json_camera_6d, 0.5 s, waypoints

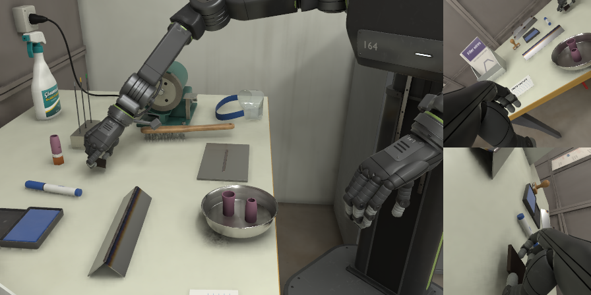R -301 39 987, -41 74 54, -40 38 -83, 15, tips 14 20 90, 15 59 91, 5 37 55, -8 33 50, -18 33 45. L 214 88 559, -1 90 43, 99 -5 13, 49, tips 13 -8 105, 18 -70 105, 3 -70 105, -10 -71 102, -23 -73 92. Camera 479, 1 -90 -43
{"right": {"position": [-0.301, 0.039, 0.987], "rotation": [0.822, 0.552, -0.139, -0.400, 0.385, -0.832], "gripper": 0.015, "thumb": [0.014, 0.020, 0.090], "index": [0.015, 0.059, 0.091], "middle": [0.005, 0.037, 0.055], "ring": [-0.008, 0.033, 0.050], "little": [-0.018, 0.033, 0.045]}, "left": {"position": [0.214, 0.088, 0.559], "rotation": [-0.143, -0.423, 0.895, 0.990, -0.053, 0.134], "gripper": 0.049, "thumb": [0.013, -0.008, 0.105], "index": [0.018, -0.070, 0.105], "middle": [0.003, -0.070, 0.105], "ring": [-0.010, -0.071, 0.102], "little": [-0.023, -0.073, 0.092]}}

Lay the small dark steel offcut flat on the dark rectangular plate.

{"right": {"position": [-0.300, 0.016, 0.975], "rotation": [0.823, 0.551, -0.140, -0.399, 0.385, -0.832], "gripper": 0.000, "thumb": [0.015, 0.035, 0.085], "index": [0.017, 0.044, 0.085], "middle": [0.005, 0.038, 0.053], "ring": [-0.008, 0.034, 0.048], "little": [-0.018, 0.034, 0.043]}, "left": {"position": [0.213, 0.088, 0.559], "rotation": [-0.144, -0.423, 0.895, 0.990, -0.053, 0.134], "gripper": 0.049, "thumb": [0.013, -0.008, 0.105], "index": [0.018, -0.071, 0.105], "middle": [0.003, -0.070, 0.105], "ring": [-0.010, -0.071, 0.102], "little": [-0.023, -0.073, 0.092]}}
